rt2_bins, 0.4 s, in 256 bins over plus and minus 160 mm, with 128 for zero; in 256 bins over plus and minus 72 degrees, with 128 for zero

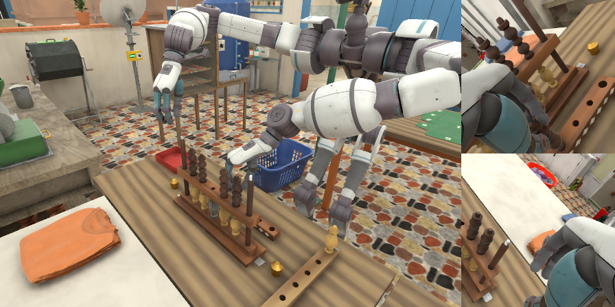R 754 -320 296, 0 0 -100, 94 35 0, 37, tips 21 30 153, 34 87 155, 10 87 154. L 699 -66 106, 11 1 -99, -85 52 -9, 14, tips 21 -41 153, 34 -74 155, 9 -77 155. Base. Camera 1247 396 623, -65 -59 -49, -67 74 0

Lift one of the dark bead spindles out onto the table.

0 135 159 135 127 126 128 187 128 127 128 128 127 128 128 127 128 128 128 132 128 128 128 180 128 136 128 128 119 127 128 120 128 128 128 128
